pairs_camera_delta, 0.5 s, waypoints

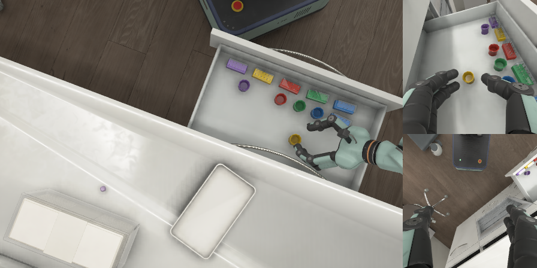R -228 -541 762, 0 8 100, 41 91 -7, 152, tips 0 -92 177, 15 90 178, -15 90 178. L 295 14 1156, -64 -16 75, 45 -87 19, 48, tips 0 36 176, 15 -34 178, -15 -34 178. Camera 1218, 1 -8 -100

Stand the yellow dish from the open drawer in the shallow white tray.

R: position x=+0 y=+0 z=+0 | L: position x=-25 y=+0 z=+35 rotation rx=-0.9 ry=-0.3 rz=-0.2 grip=+1 thumb thumb_x=+0 thumb_y=-1 thumb_z=+0 index index_x=+0 index_y=+0 index_z=+0 middle middle_x=+0 middle_y=+0 middle_z=+0
